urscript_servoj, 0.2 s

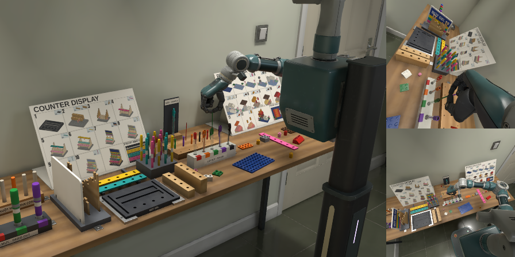R joints 74 34 -75 109 74 -66 7, 490 42 204, 1 -5 -100, 41 91 -5, 0, tips 18 38 107, 19 52 108, 7 43 71, -10 40 63, -22 39 57. Torso joints 709. Base. Camera -709 1152 785, 71 -60 -37, -64 -77 4
servoj([1.2926, 0.6007, -1.3077, 1.9108, 1.2863, -1.1494, 0.1155])
rq_move(255)
set_thumb([0.018, 0.038, 0.107])
set_index([0.019, 0.052, 0.108])
set_middle([0.007, 0.043, 0.071])
set_ring([-0.010, 0.040, 0.063])
set_little([-0.022, 0.039, 0.057])
set_torso([0.709])
set_base([0.000, 0.000, 0.0000])

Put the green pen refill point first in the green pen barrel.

servoj([1.2648, 0.6076, -1.3331, 1.9060, 1.2557, -1.1129, 0.1087])
set_thumb([0.017, 0.039, 0.106])
set_index([0.019, 0.049, 0.106])
set_little([-0.021, 0.039, 0.057])
set_base([0.000, 0.000, -0.0001])
